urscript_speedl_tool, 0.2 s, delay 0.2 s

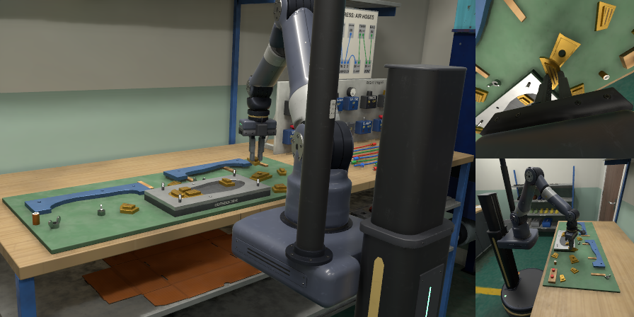R 74 362 1488, 0 100 1, 95 0 31, 15. Base. Camera 457, 1 24 97, 100 -4 0

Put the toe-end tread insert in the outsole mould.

speedl(in_tool([-0.121, -0.166, 0.042, 0.00, 0.02, -0.68]), a=5)
rq_move(238)
set_base([0.000, 0.000, 0.00])
